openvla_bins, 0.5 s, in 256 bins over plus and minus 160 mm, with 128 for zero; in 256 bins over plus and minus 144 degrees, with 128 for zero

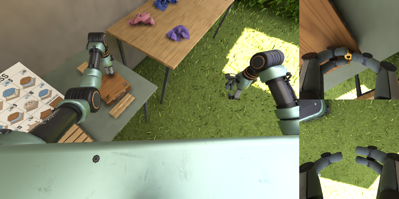R 430 -39 653, 0 45 89, 21 -87 44, 24, tips 0 -22 129, 12 19 130, -12 20 131. L -247 -181 787, 0 44 90, -18 -88 44, 5, tips 0 13 129, 12 -10 130, -12 -8 130. Base. Camera 683, 0 -45 -89

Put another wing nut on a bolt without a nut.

128 128 128 128 128 128 49 128 128 128 128 128 128 128 128 128 127 122 113 128 121 115 20 128 134 130 128 122 130 128 124 129 128 128 128
